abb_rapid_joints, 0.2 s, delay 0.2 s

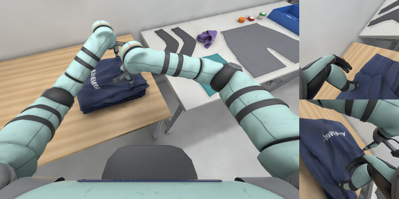R joints 79 20 -62 97 77 -99 85, 467 98 918, -9 -4 -100, 84 53 -10, 36, tips 13 15 105, 18 64 105, 3 64 105. L joints 59 28 -26 81 49 -102 77, 661 182 916, 7 2 -100, -98 -21 -7, 36, tips 13 -15 105, 18 -64 105, 3 -64 105. Torso joints 224. Base. Head 0 53. Camera 143 1 1329, 48 0 -88, 0 -100 0
T_ROB_R: MoveAbsJ [78.9,19.9,-62.1,97.0,77.3,-98.6,85.3], vmax, fine, tool0;
T_ROB_R: g_MoveTo 35.9;
T_ROB_R: Set_thumb [12.8,15.3,104.7];
T_ROB_R: Set_index [17.8,63.8,105.1];
T_ROB_R: Set_middle [3.2,63.8,105.5];
T_ROB_L: MoveAbsJ [58.8,28.3,-26.0,81.3,49.1,-102.1,76.7], vmax, fine, tool0;
T_ROB_L: g_MoveTo 35.7;
T_ROB_L: Set_thumb [12.7,-15.4,104.6];
T_ROB_L: Set_index [17.6,-63.7,105.2];
T_ROB_L: Set_middle [3.5,-63.6,105.5];
Set_torso [224.3];
Set_base [0.0,0.0,0.0];
Set_head [0.0,52.7];

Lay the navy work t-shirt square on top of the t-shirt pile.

T_ROB_R: MoveAbsJ [77.2,19.7,-63.0,97.0,75.0,-97.3,84.9], vmax, fine, tool0;
T_ROB_R: g_MoveTo 36.1;
T_ROB_R: Set_thumb [13.0,14.9,104.7];
T_ROB_R: Set_index [17.8,64.0,105.7];
T_ROB_R: Set_middle [3.2,64.0,105.5];
T_ROB_L: MoveAbsJ [57.9,28.0,-26.8,80.5,47.6,-99.9,76.3], vmax, fine, tool0;
T_ROB_L: g_MoveTo 36.5;
T_ROB_L: Set_thumb [12.8,-14.6,104.6];
T_ROB_L: Set_index [17.5,-63.7,105.2];
T_ROB_L: Set_middle [3.5,-64.1,105.4];
Set_base [0.1,-0.1,0.0];
